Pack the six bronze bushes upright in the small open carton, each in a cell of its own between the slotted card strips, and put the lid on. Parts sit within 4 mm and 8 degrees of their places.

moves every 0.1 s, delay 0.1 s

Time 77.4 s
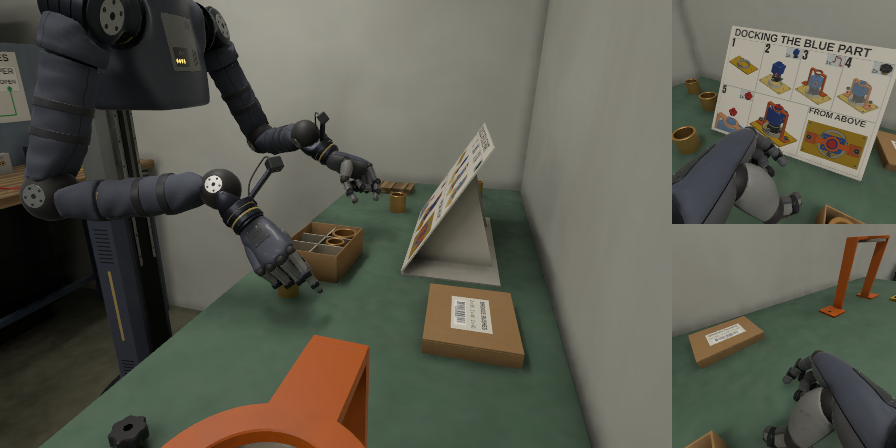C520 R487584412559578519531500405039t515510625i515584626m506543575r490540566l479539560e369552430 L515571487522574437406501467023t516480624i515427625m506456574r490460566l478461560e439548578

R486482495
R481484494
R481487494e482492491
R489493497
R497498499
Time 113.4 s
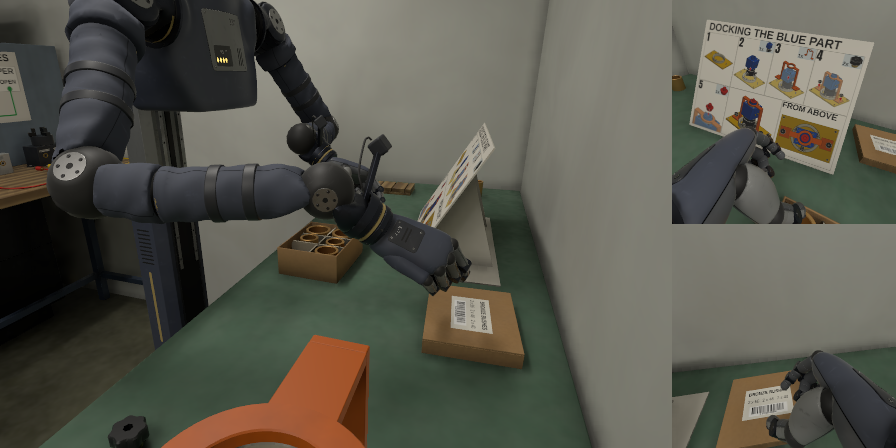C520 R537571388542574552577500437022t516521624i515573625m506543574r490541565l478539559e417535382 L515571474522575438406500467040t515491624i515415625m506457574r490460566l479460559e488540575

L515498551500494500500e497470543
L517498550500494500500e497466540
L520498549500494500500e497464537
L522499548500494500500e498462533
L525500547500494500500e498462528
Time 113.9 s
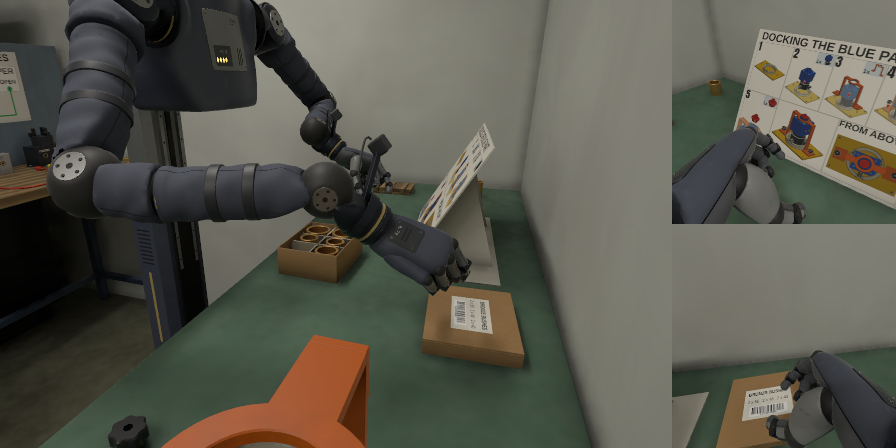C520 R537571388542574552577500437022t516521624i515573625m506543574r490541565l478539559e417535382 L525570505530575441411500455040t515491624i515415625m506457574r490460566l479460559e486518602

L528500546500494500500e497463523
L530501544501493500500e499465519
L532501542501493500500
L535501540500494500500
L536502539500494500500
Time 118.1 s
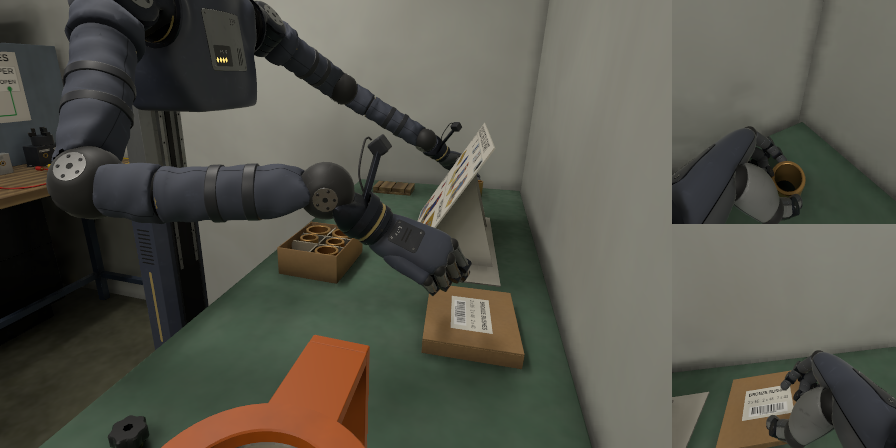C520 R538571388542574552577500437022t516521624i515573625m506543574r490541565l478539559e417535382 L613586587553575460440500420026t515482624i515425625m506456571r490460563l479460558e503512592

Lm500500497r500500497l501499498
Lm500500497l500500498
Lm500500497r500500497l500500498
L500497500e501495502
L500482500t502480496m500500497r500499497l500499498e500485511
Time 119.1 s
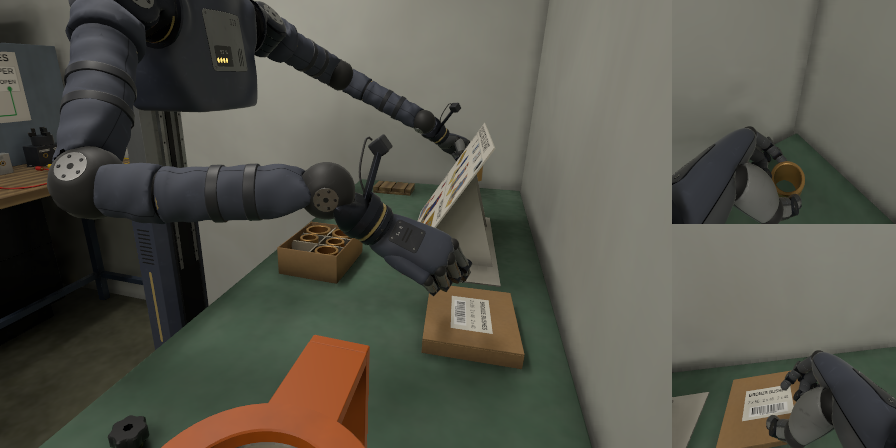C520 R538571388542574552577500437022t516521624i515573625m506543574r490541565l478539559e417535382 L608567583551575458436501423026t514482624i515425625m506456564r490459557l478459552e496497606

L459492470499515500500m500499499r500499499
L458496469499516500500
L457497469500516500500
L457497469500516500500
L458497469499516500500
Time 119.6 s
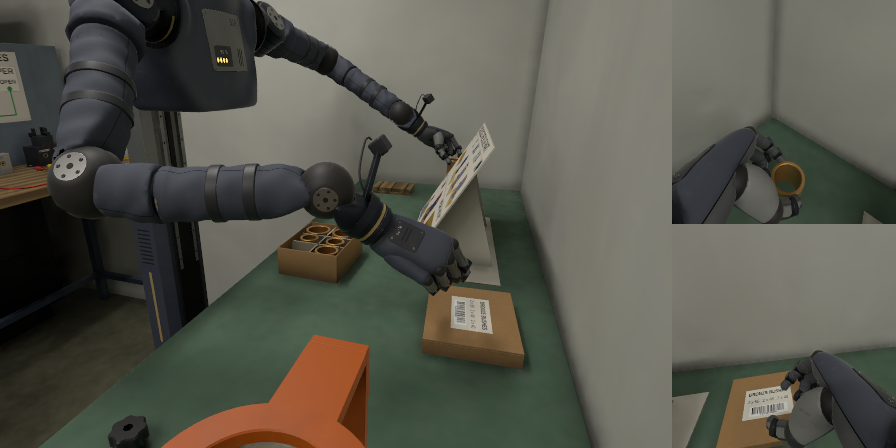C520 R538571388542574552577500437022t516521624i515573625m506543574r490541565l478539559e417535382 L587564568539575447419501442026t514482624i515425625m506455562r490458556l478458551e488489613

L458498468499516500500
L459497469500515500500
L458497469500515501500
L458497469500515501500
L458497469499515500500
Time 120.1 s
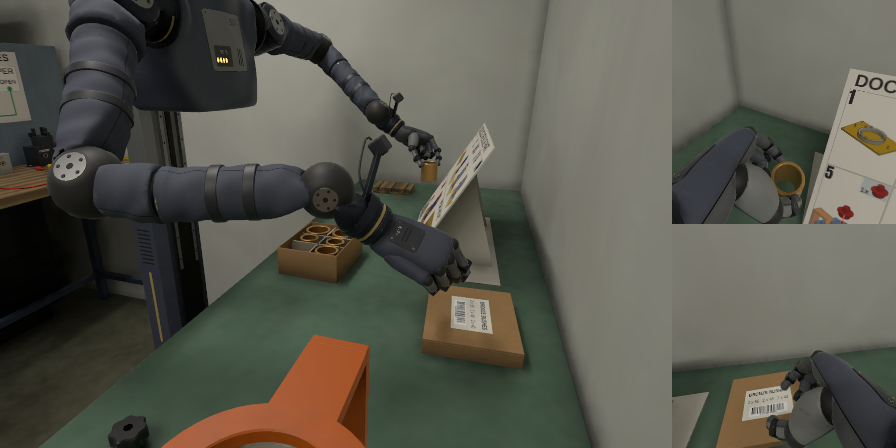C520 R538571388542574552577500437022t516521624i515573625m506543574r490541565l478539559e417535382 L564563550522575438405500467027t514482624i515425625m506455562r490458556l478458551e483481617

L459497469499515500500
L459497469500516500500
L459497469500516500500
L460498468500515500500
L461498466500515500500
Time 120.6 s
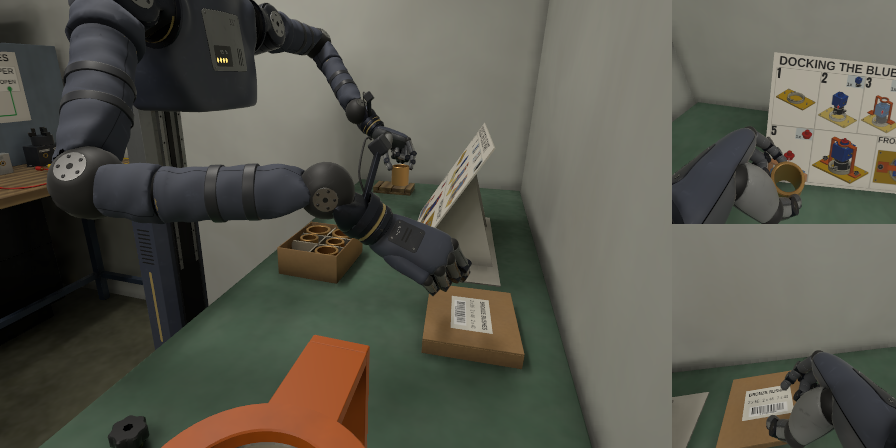C520 R538571388542574552577500437022t516521624i515573625m506543574r490541565l478539559e417535382 L538562531501575434400500499027t514482624i515425625m506455562r490458556l478458551e482478618

L462498464499515500500
L463498463499515501500
L464499462500516501500e507520494
L466499461500516500500e510523491
L468499459500515500500t504479496r500499500e514526487
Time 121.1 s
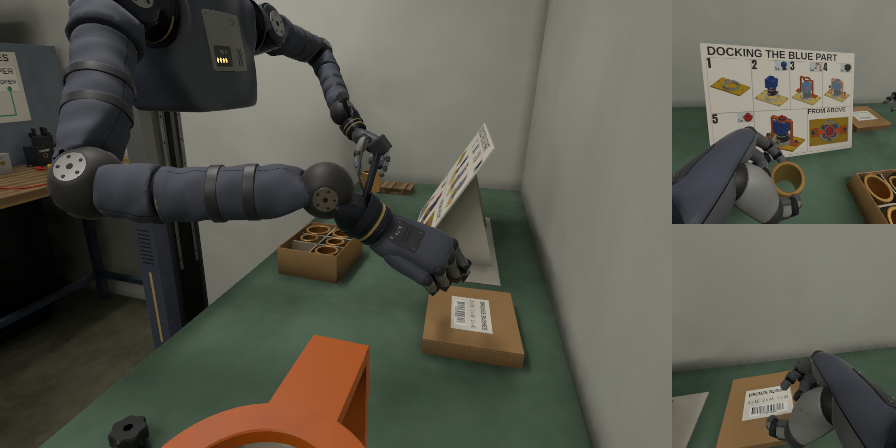C520 R537571388542574552577500437022t516521624i515573625m506543574r490541565l478539559e417535382 L519561513484575436403500525027t514482624i515425625m506455562r490458556l478458551e484486616

L469501458500515500500e518528483
L471501457500516500500
L472501455500516500500
L474501454500515500500
L476502453500515500500
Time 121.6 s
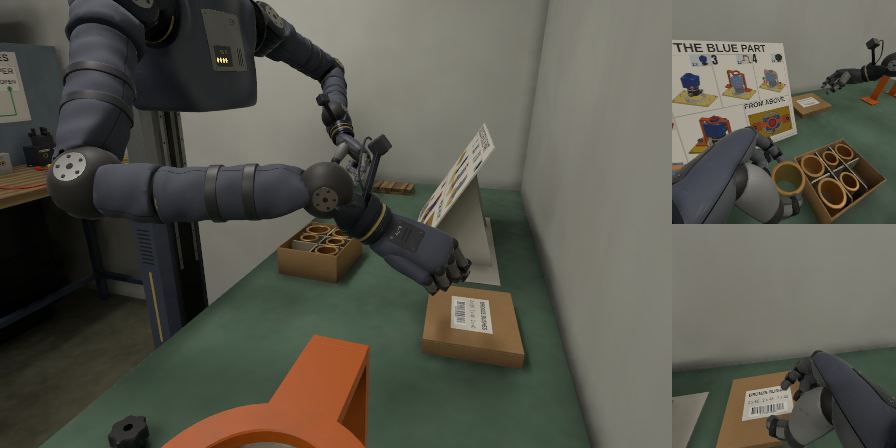C520 R537571388542574552577500437022t516521624i515573625m506543574r490541565l478539559e417535382 L501562489466575444414500552026t516482624i515425625m506455562r490457556l478458551e494502605

L477502453500515500500e530523456
L477503453500515500500e531518452
L477503452500515500500e529515448
L477503452500514500500e526511445
L478503454499514500500e522507445
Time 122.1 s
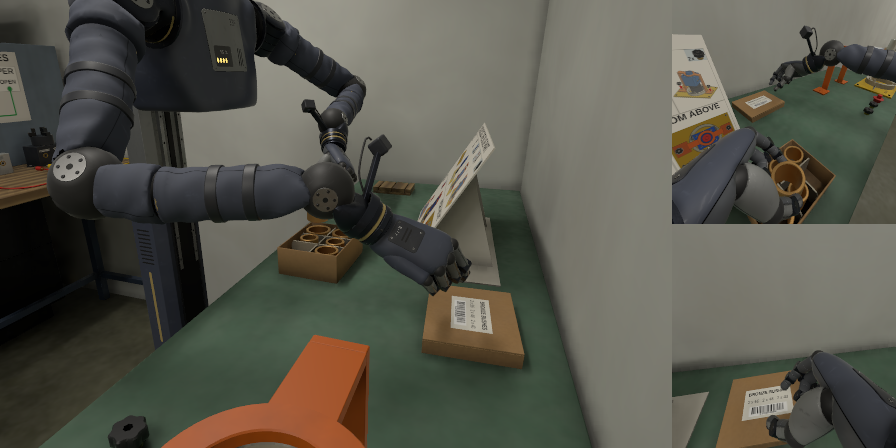C520 R538571388542574552577500437022t516521624i515573625m506543574r490541565l478539559e417535382 L486565460449575457435500576026t516482624i515425625m506455562r490457556l478458551e513515574

L483508465499511500500e515504455
L489511477500507499500t501480495
L495507489
hold
hold
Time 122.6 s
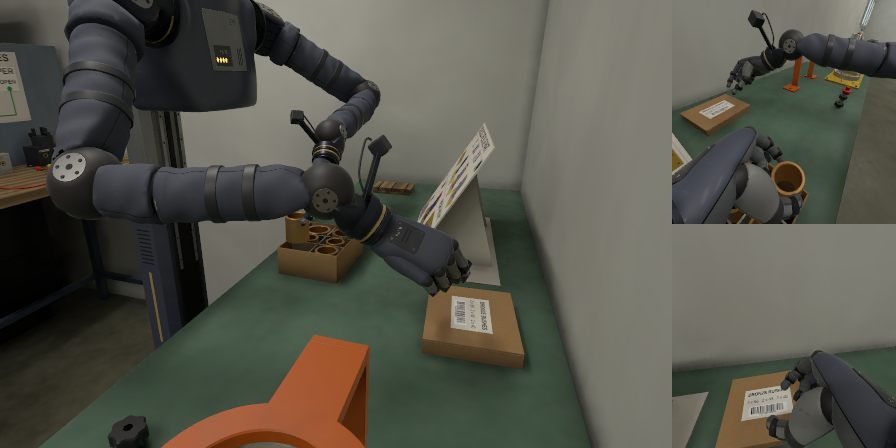C520 R537571388542574552577500437022t516521624i515573625m506543574r490541565l478539559e417535382 L479569446444575465447500585027t515482624i515425625m506455562r490457556l478458551e518517559

hold
L500500500
L500502500
L499504499500501501500
L499504500
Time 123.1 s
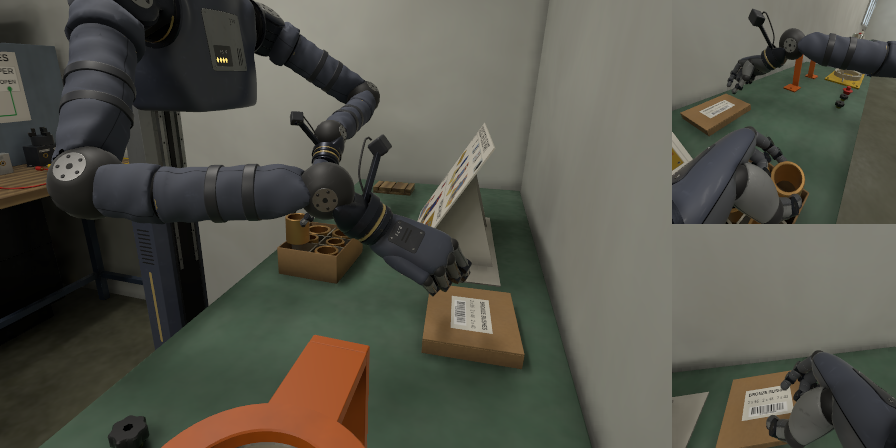C520 R537571388542574552577500437022t516521624i515573625m506543574r490541565l478539559e417535382 L479569446444575465447500585026t515482624i515425625m506455562r490457556l478458551e517518559

L500504500499500500500
L500505500
L500505500
L500504501
L500504501
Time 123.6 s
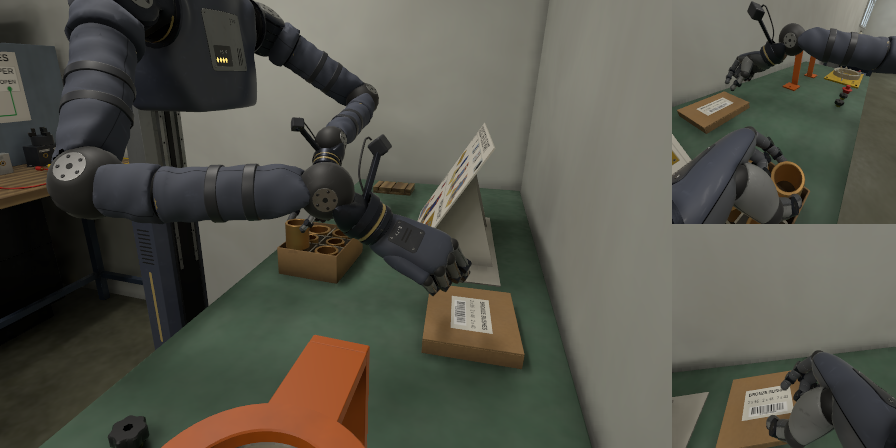C520 R537571388542574552577500437022t516521624i515573625m506543574r490541565l478539559e417535382 L479572446444575464447501585026t515482624i515425625m506455562r490457556l478458551e517519559

L500505500
L500505500
L500505500
L500505500
L499504500
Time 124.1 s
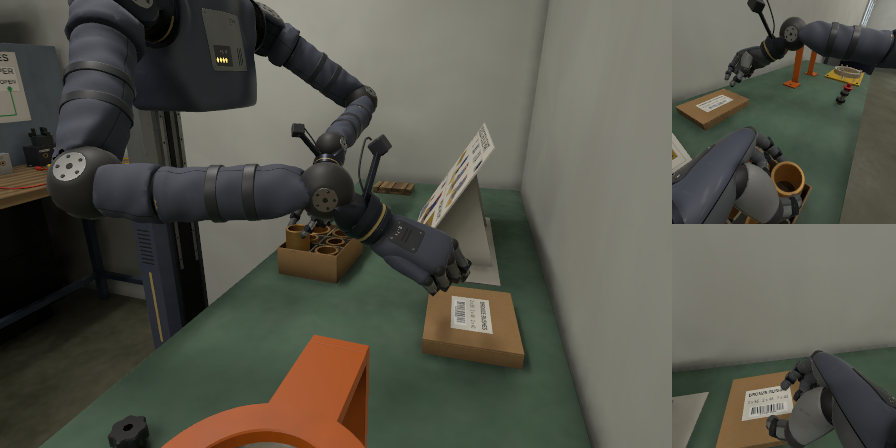C520 R537571388542574552577500437022t516521624i515573625m506543574r490541565l478539559e417535382 L479576446444575465447501585026t514482624i515425625m506455562r490457556l478458551e515521559

L500504501
L501505501
L500505500
L500504500
L500504500
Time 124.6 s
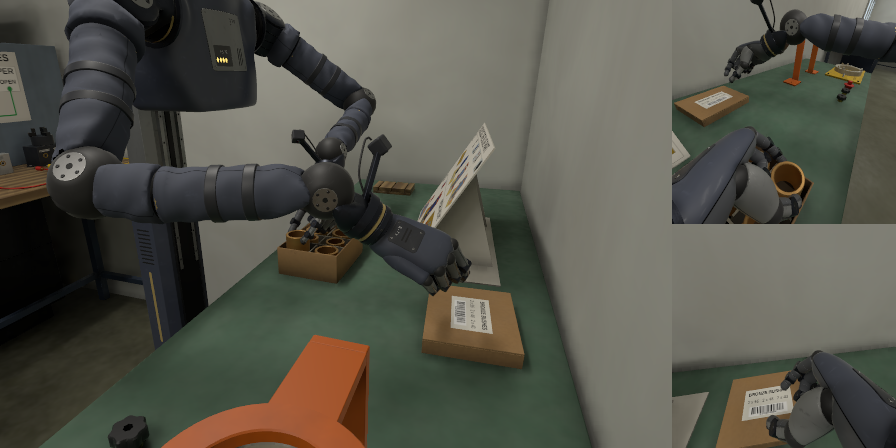C520 R537571388542574552577500437022t516521624i515573625m506543574r490541565l478539559e417535382 L479579446444575465447501585026t514482624i515425625m506455562r490457556l478458551e515522559

L500505501
L500505500
L500505500
hold
hold
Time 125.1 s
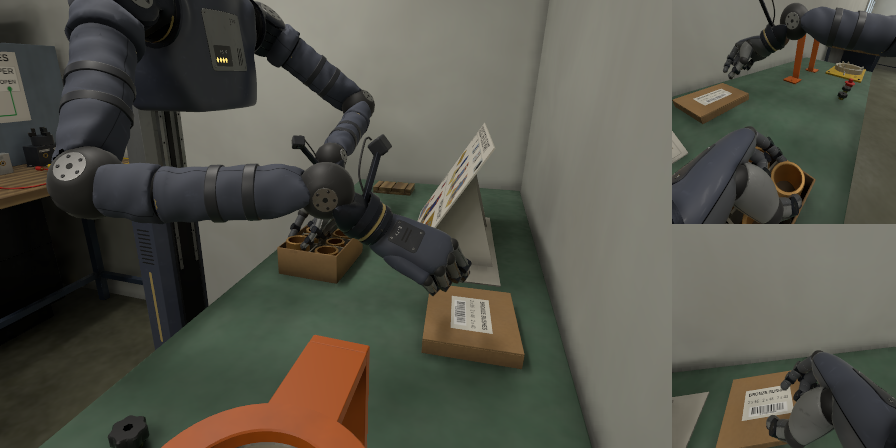C520 R537571388542574552577500437022t516521624i515573625m506543574r490541565l478539559e417535382 L479582446444575465447501585026t514482624i515425625m506455562r490457556l478458551e514523558

L500500500t502484497i502517496
Lt501494499i501506499
Lt500501500i500499500
Lt500502500i500498500
hold
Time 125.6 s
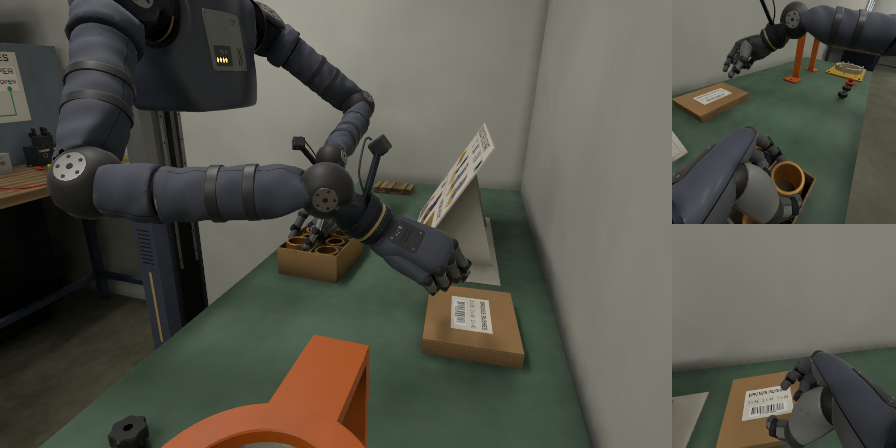C520 R538571388542574552577500437022t516521624i515573625m506543574r490541565l478539559e417535382 L479582446444575465447500585028t515482624i514424625m506455562r490457556l478458551e514523558

hold
L499500500
Lt499505500i500497500
Lt499506500i500496500
Lt499507500
Lt500507500i500496500
Lt500508500i500496500
Li500496500
Lt500508500i500496500
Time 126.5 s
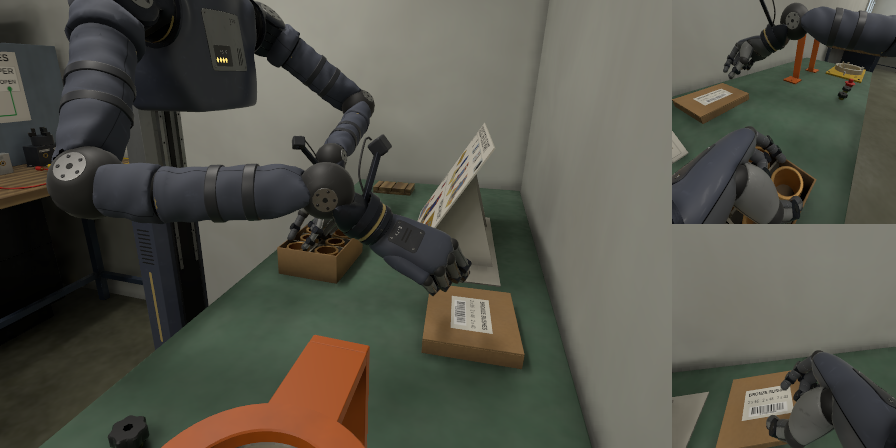C520 R538571388542574552577500437022t516521624i515573625m506543574r490541565l478539559e417535382 L479581446444575464447501585033t515486623i515420625m506455562r490457556l478458551e514523558

hold
Lt499508500
Lt499508501i500496501
Lt499509501
Rt500496500i500503500 L498500501
R505501502500504500500t500488500i500511500 L498493501
R511501505499509501500 L498485500t499509500
R516502508499512501500 L499482500t500504500i500501500m500500501r500500501l500500501
R519503509499514501500 L501483501t501496500i500503499m500501505r500502503l500501504
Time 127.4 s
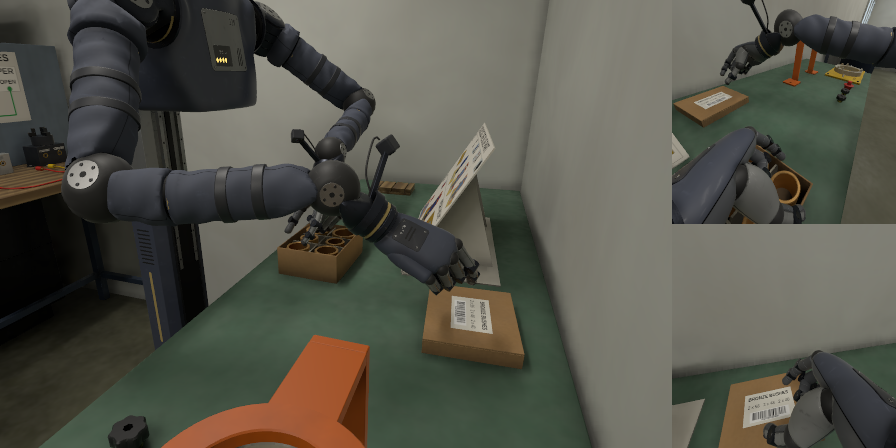C520 R541571389546575548572500430037t515511624i515583625m506543574r490541565l478539559e420538385 L479577446444575465447501585043t514494624i515417626m506455562r490457556l478458551e515522559

R519506509499515501500 L502490500t501493500m500502507r500501503l500501503
R518508507498515501500 Lm500502507r500502506l501502505
R513512506498511501500 L499500500m500501507r500500504l500500503
R508513504499507500500 Lm500500505r500500504l500500503
R504509502500504500500 Lr500500502l500500502
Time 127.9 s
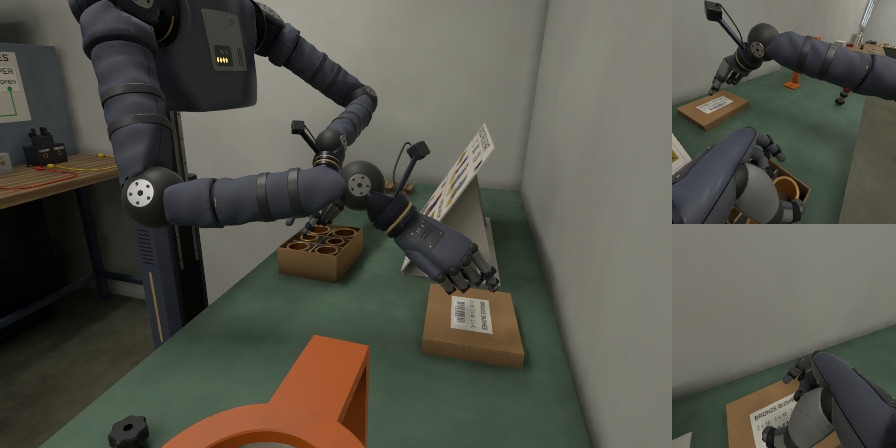C520 R550577393555577534552500415040t515509624i515584625m506543574r490541565l478539559e430547403 L479573446444575464447501585034t515487624i515420625m506457573r490459563l478460557e516520559

Lr500500502
hold
R500500500 Lr500500502l501500501
R500501500 Lr500501501
R500505500 Lr500501501
R500510500 Ll500501501
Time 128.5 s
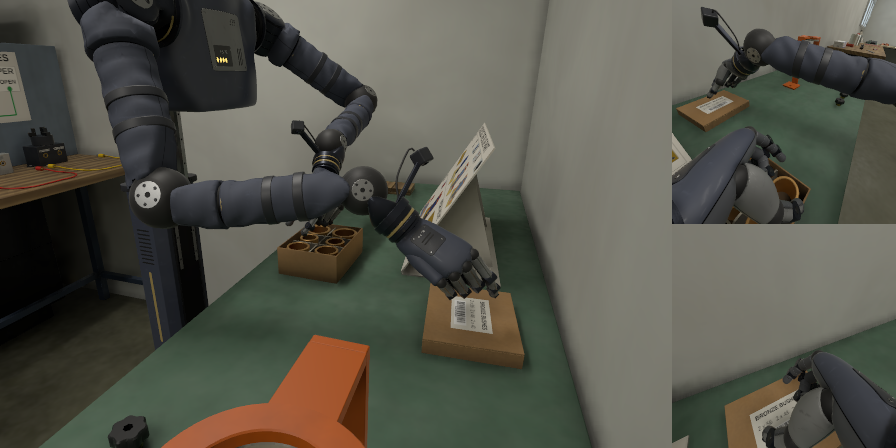C520 R551578393555577533551500414040t515509624i515584625m506543574r490541565l478539559e431547404 L479573446444575465447501585034t515487624i515420625m506457574r490459566l479460559e516520559

R500513500
R500513500
R499513500
R499513500
R500514500
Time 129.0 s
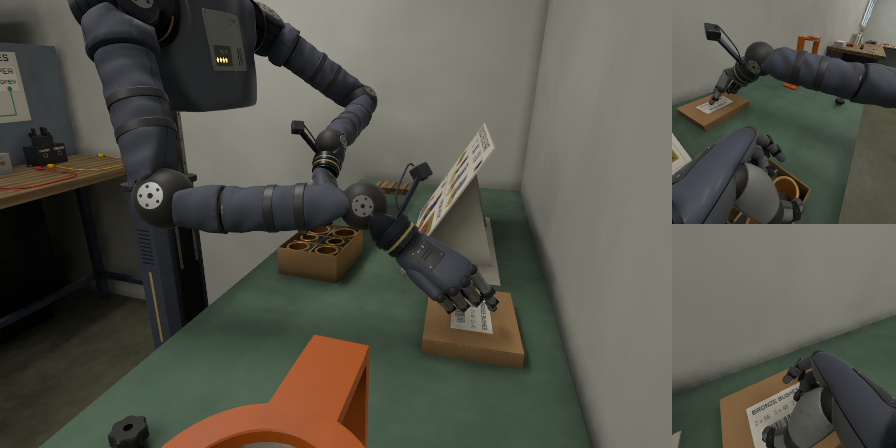C520 R551585393555577533551500414040t515509624i515584625m506543574r490541565l478539559e431548406 L479573446444575464447501585034t515487624i515420625m506457574r490460566l479461560e516520559

R499512500
R492508501499500500500
R483504501
R476502501500501500500t499500500e477505497
R474501502t497500500i499500500
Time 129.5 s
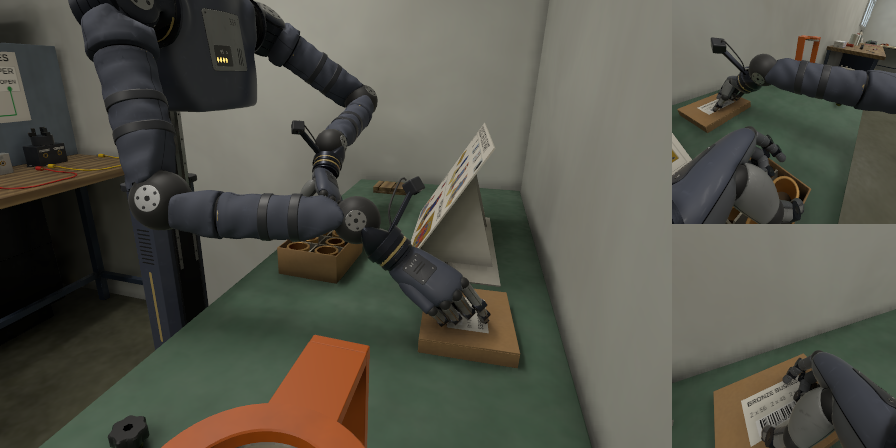C520 R547589393555577532551499414040t517509624i516584625m506543574r490541565l478539559e428549407 L479573446444575464447501585034t515487624i515420625m506457574r490460566l479461560e516520559

R473501502500501500500
R473501502500502500500
R473502502
R473502502500501501500t497499500
R473502502
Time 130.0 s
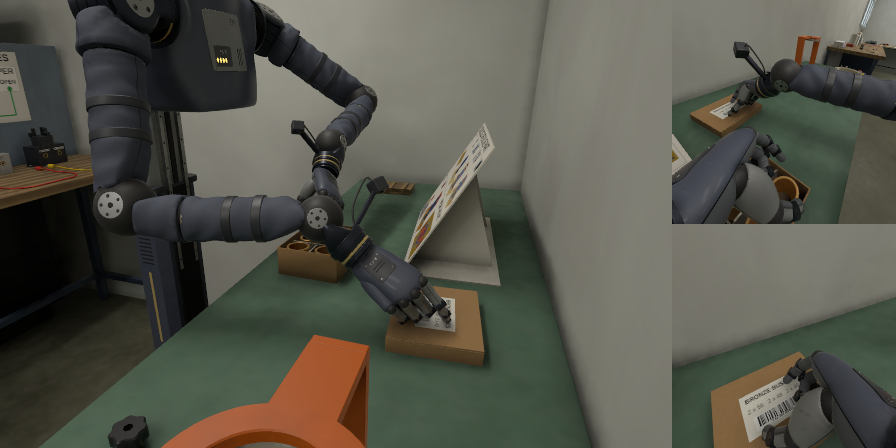C520 R532589395557576531549499413039t516510624i515585625m506543574r490541565l478539559e410552408 L479573446444575464447501585034t515487624i515420625m506457574r490460566l479461560e516520559

R473502502500501500500t496499500
R472502501e473498500
R472502502500501501500e473497499
R473502502e474497501
R474501502500501501500t496498500e475496502
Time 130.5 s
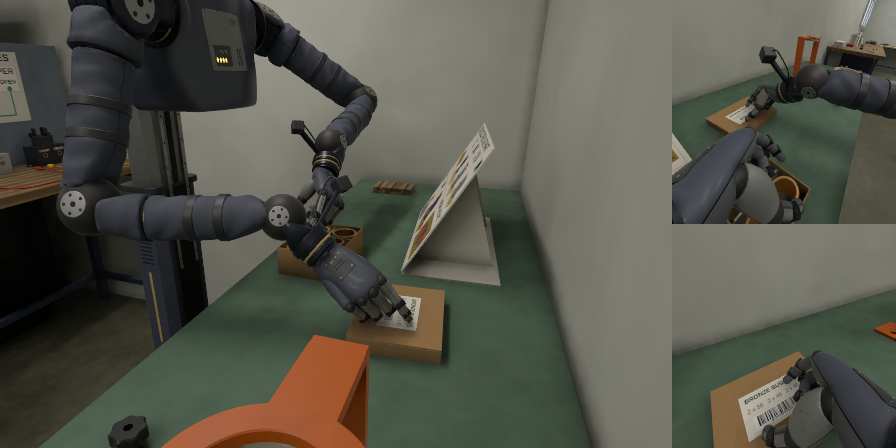C520 R517589396557576530547500412039t516510625i515584625m506543574r490541565l478539559e396551408 L479573446444575464447501585034t515487624i515420625m506457574r490460566l479461560e516520559

R481492501i500499500
R489481500t496498499
R496474500t500500499
R499474501t502501500i500501500
R500483501
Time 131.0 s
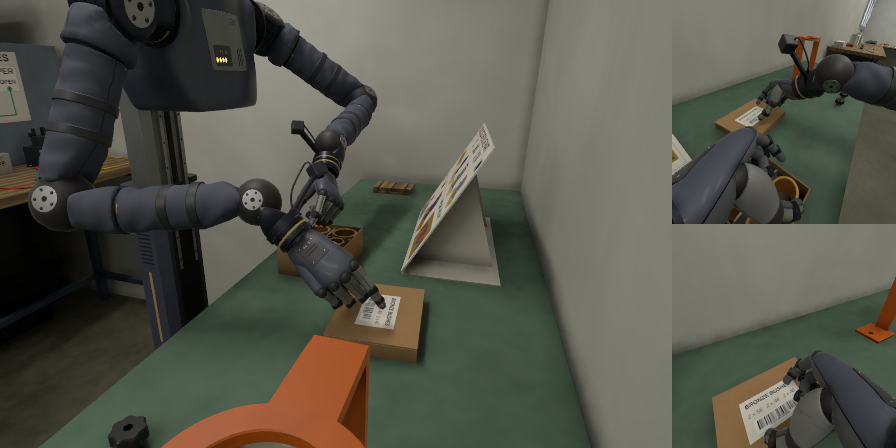C520 R510582396557577530546500411040t512508624i515584625m506543574r490541565l478539559e390549407 L479573446444575465447501585034t515487624i515420625m506457574r490460566l479461560e516520559

R500494500t502501501
hold
Rt501500500
R500499499t500496500i500504500 L501499499t500503500i500497500
R500494496499496501500t500493500i500507500 L508498495502496498500t500511500i500489500
R501489492497492503500 L516498491504491496500e498505494
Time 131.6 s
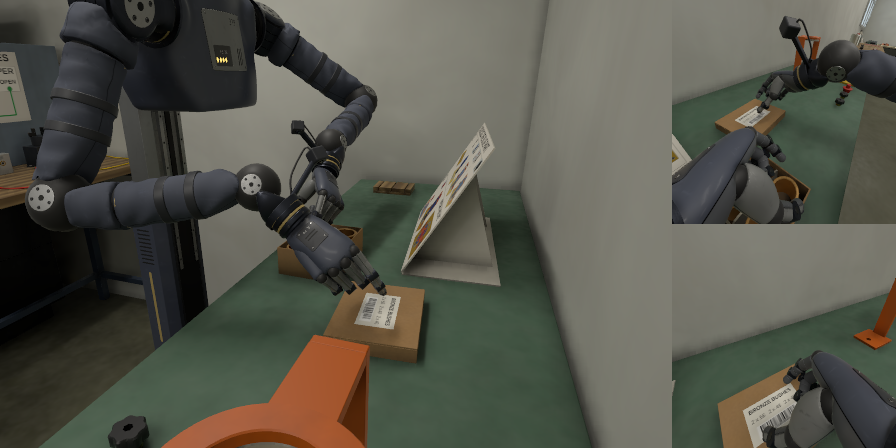C520 R510578396557577530546500411041t515509625i515585625m506543574r490541565l478539559e390548405 L479573446444575464447501585034t515487624i515419625m506457574r490460566l479461560e516520559

R501490487496488504500 L522497487505488495500
R501494484496485505500 L526496484505486494500
R501496482495484506500 L527496484506485494500
R500497482494484507500 L527497484506485494500
R500497483494484506500 L527498484507485494500e500504476
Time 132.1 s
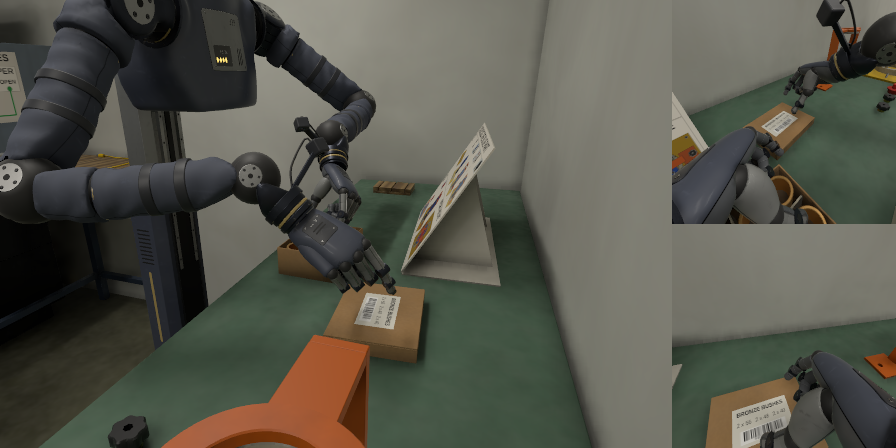C520 R510574388540585535568498427050t515503625i515591625m506543574r490541565l478539559e393534382 L494572438462584461427499569050t515498624i515409625m506457574r490460566l479461560e514525551

R500498483494484505500 L527500484507485494500e502501473
R500499483494484505500 L527500483507486495500
R500500483494484505500 L526502483508486495500
R500501483494484504500 L527503483508485495500
R500502484493484503500 L527505483507485496500
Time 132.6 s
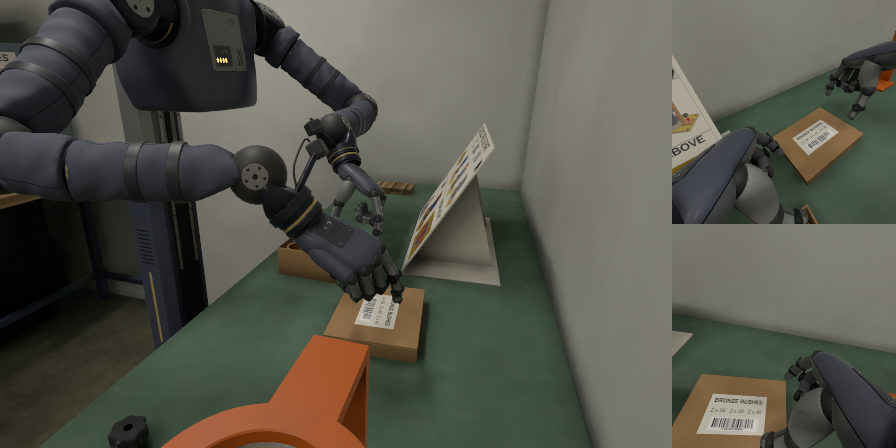C520 R509574379520592534587499451050t515503625i515591625m506543574r490541565l478539559e398521369 L509572429481592465411499546050t515498624i515409625m506457574r490460566l479461560e514526535

R500506484493484504500 L526510483507486496500e495498466
R500511485493484504500 L525515484508487496500
R500519490495489502500 L517521490505491497500
R500525496 L507524496502496499500
R500518500499499500500 L501517500
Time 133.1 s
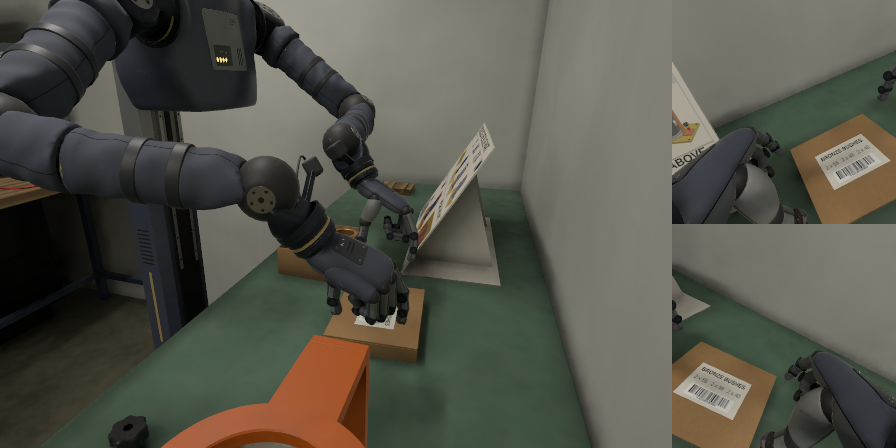C520 R509579371508596527597500474050t515503625i515591625m506543574r490541565l478539559e403518367 L522579422492596473403500526050t515498624i515409625m506457574r490460566l479461560e511526522

hold
hold
hold
R499509500 L500509500
R499517500 L500517501
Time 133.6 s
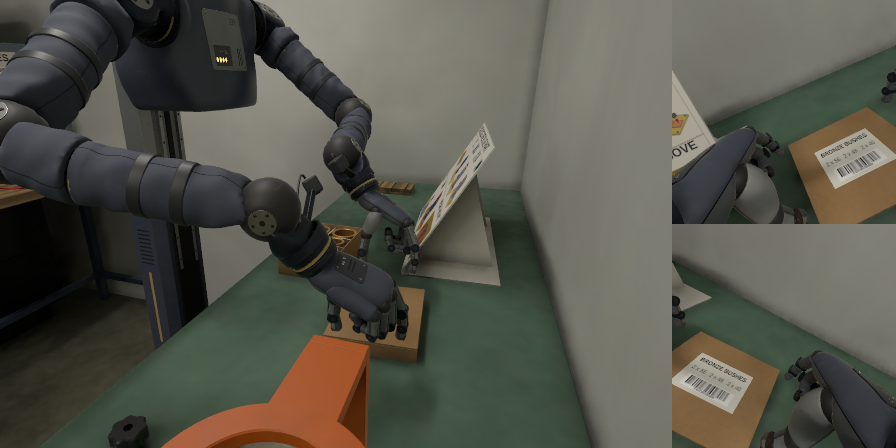C520 R509584371507596527597499475050t515503625i515591625m506543574r490541565l478539559e404521369 L522584422493596473403500525050t515498624i515409625m506457574r490460566l479461560e509528521

R500517501 L499517500e496504498
R501513502 L499513499500500499500e497502497
R500512502 L500511498e496503497
R500510502 L499510498e496503497
R501507504 L499506497
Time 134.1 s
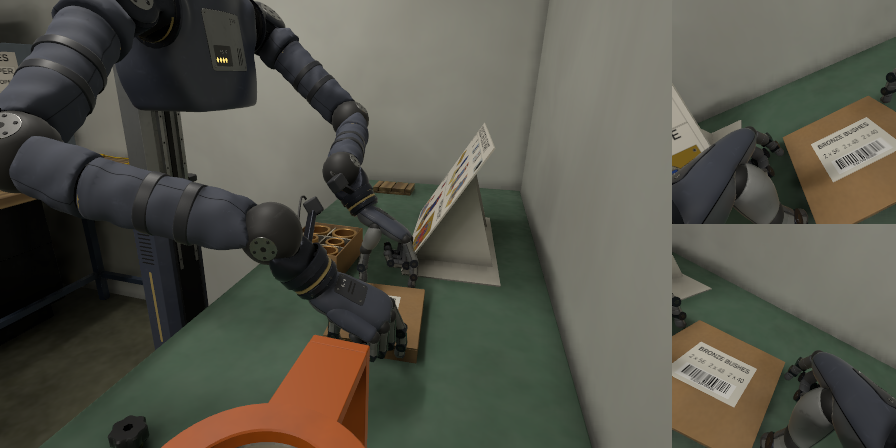C520 R509592372507596527597500475050t515503625i515591625m506543574r490541565l478539559e405523371 L522592421493596474403500525050t515498624i515409625m506457574r490460566l479461560e507530520

R501503505 L498503496
R501501505 L499501495
R501500505 L499500495
R501500504
Rt502499500 Lt502499500
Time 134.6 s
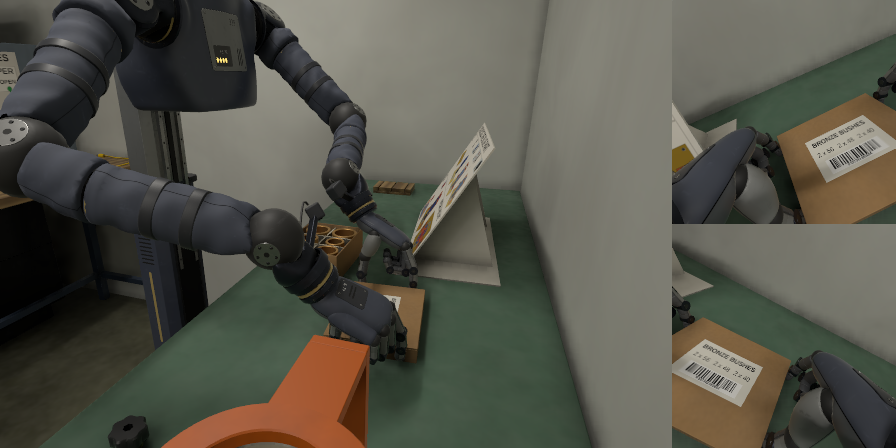C520 R509594374507596526597500475050t513503625i514592625m506543574r490541565l478539559e406525372 L521594419494596474403500525050t513498624i514409625m506457574r490460566l479461560e505530517

Ri502499500 Lt503499501i501500501
Rt503499499
R501498502t504499499 L499497498t504499501i502500501
R501486502 L499486498t503500500
R500471503t504500500 L499472499i501500500r500500499l500500499
R499462506i502500501e494482488 L498462501t502500500m500500499e513488505
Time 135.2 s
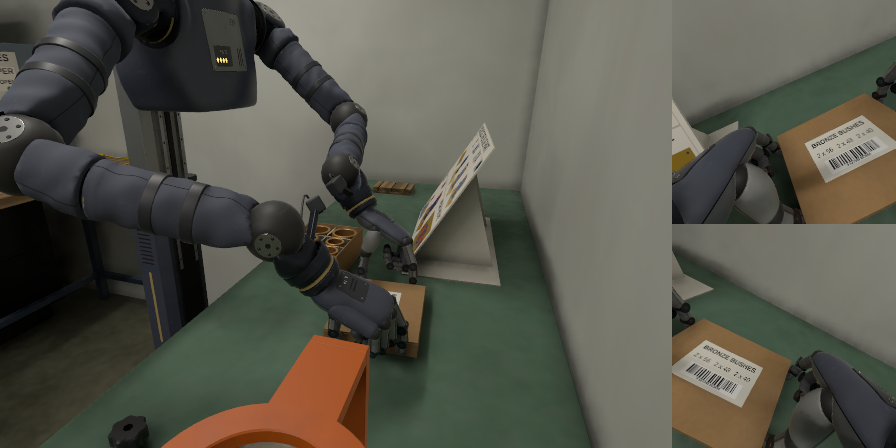C520 R510590373507596526597500474050t514502624i514591625m506543574r490541565l478539559e405524371 L521590419493596474403500525050t513498625i515409626m506457574r490460566l479461560e506529518

R497460510t504500501i502500501 L496459506e515486508
R493466522500500501500 L493466518499501501500r500500499
R488476534500501501500t504500501 L489476529499502501500
R485487542500502501500 L487487537499503501500
R483494545500502501500 L486495540
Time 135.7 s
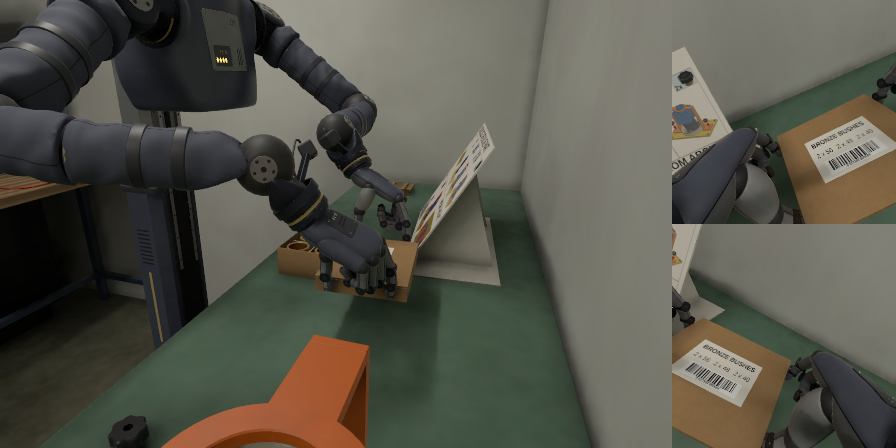C520 R504573386507597525596500472050t515502625i515591626m506543574r490541565l478539559e399517367 L517573431492596473404500527050t512498625i514409626m506457573r490460564l478461559e513525531

R483498547500502501500t501501500 L485499541499502502500e504500540
R483499546501502501500i500501500m500500499 L485500541499503502500
R483499546501502501500r500500499l501500499 L485500541500503501500
R483499546500501502500t501501500m500500498 L485501541500503501500
R483498546500501502500 L485501541499503502500e496495542
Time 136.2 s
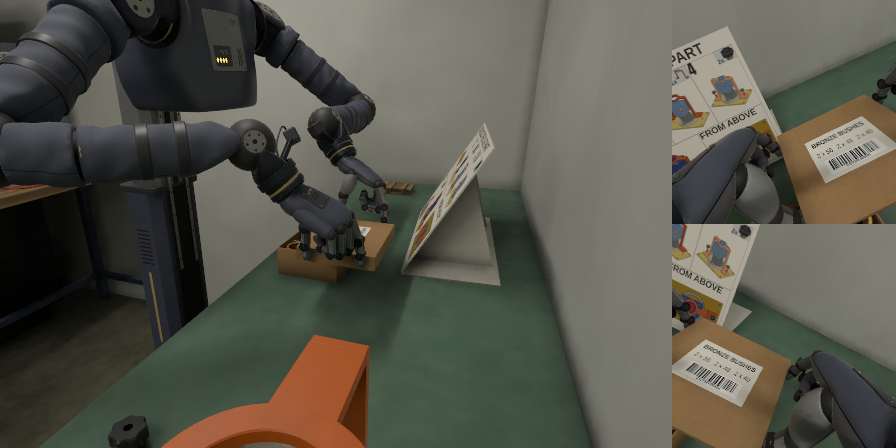C520 R496572407506597524595502469050t513503624i514592626m506543573r490541565l479539559e395522371 L510573452490596473405498530050t512498625i514409626m506457573r490460564l478461559e514526549

R483499546500502501500 L485501542e495492542
R483500546500502501500 L485501541499502501500
R484501543500502501500 L486502538499503501500
R488506533 L489507529
R493511521 L493511517500501501500
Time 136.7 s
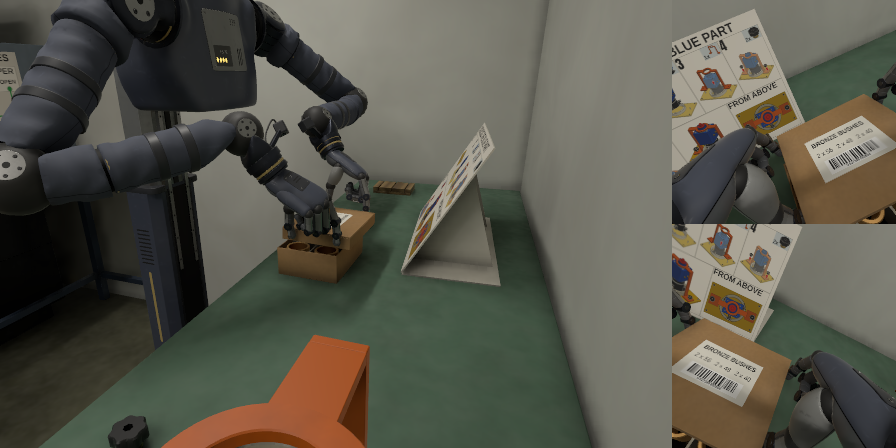C520 R487572430505597523594503465049t513504624i514593626m506543572r490541564l479539558e394534382 L503574474487595472406497534050t512498625i514409626m506457573r490460564l478461559e510522572

R497509511 L496508507500501501500
hold
hold
R500499502500500500500
hold
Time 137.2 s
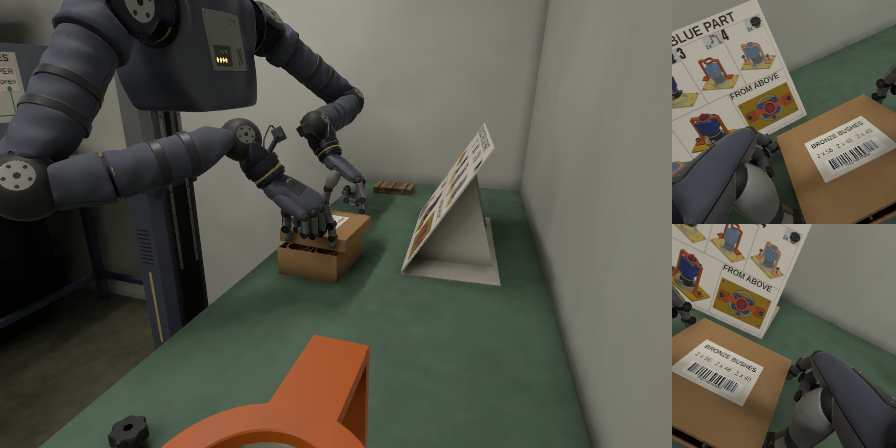C520 R485575433505597523594504465049t513504624i514593626m506543572r490541564l479539558e393537386 L502577477486595472406496535050t513498625i514409626m506457573r490460564l478461559e507521577

hold
L499500499
R499500503 L497500500
R497501504501500500500 L495501501
R495501505 L495501501
R496501504 L495501501
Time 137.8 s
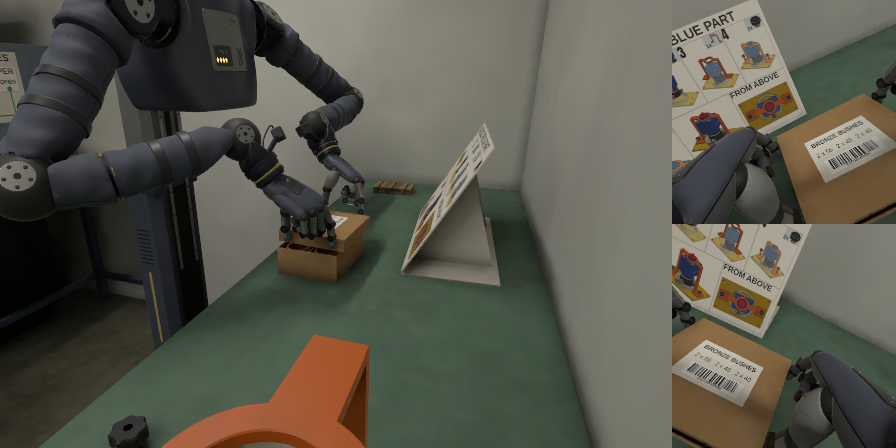C520 R485576434505597523593504464049t513504624i514593626m506543572r490541564l479539558e392537386 L501578478486595472406496535050t513498625i514409626m506457573r490460564l478461559e507522578

R498503503 L497502500
R499504502 L498503499
R497503501 L496502498
R495501500 L494500497
R496501500 L494500497
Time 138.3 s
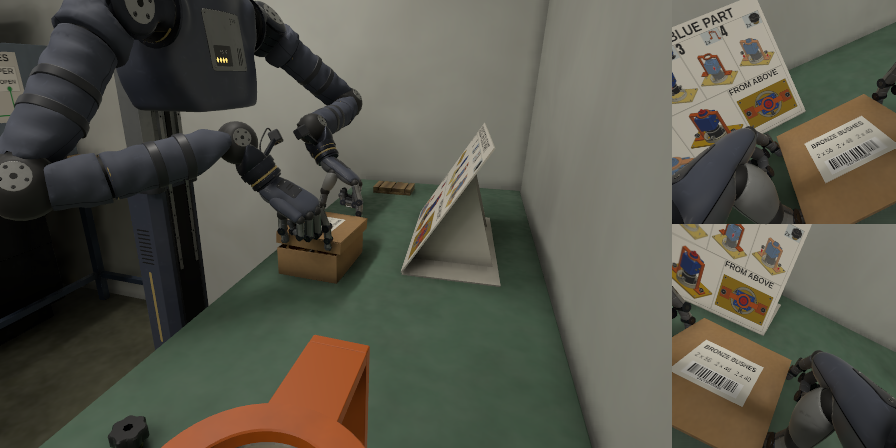C520 R483577434505597523593504464049t513504624i514593626m506543572r490541564l479539558e390536386 L499579478486595472406496535050t513498625i514409626m506457573r490460564l478461559e506523577

R498503501501500499500 L496501497501501499500e502501495
R499505501501500498500 L498502497501501498500e503501494
R499506501502500498500 L498502498500500498500
R499505501502499497500 L498502498501500498500
R499505501 L498502498501500498500
